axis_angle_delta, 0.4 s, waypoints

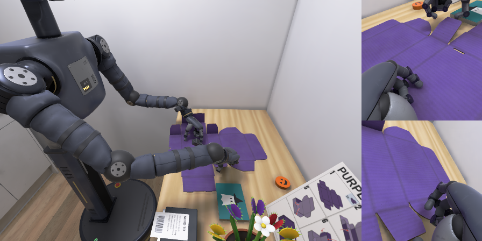R 669 -80 38, 8 8 -99, 66 74 12, 28, tips 15 17 107, 16 77 107, 6 44 74, -10 40 66, -21 39 60. L 530 110 16, -15 -45 -88, -94 34 -2, 50, tips 20 -1 124, 16 -88 126, 7 -44 74, -10 -40 65, -21 -39 58. Base. Camera 520 -612 660, -6 82 -57, 100 5 -4

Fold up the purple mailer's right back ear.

right position: 0.2 3.9 2.2; rotation: 0.73 -0.16 -0.66 9.4; gripper: 2.7; thumb: 0.4 0.2 -0.1; index: 0.0 0.0 0.0; middle: 0.0 0.0 0.0; ring: 0.0 0.0 -0.1; little: 0.0 0.0 0.0
left position: -0.4 -0.3 -1.6; rotation: 0.38 -0.11 0.92 0.1; gripper: 4.8; thumb: -0.4 -0.4 0.0; index: -0.1 -0.2 0.0; middle: 0.0 0.0 0.0; ring: 0.0 0.0 0.0; little: -0.1 0.0 -0.1
base: 0.0 0.0 0.0
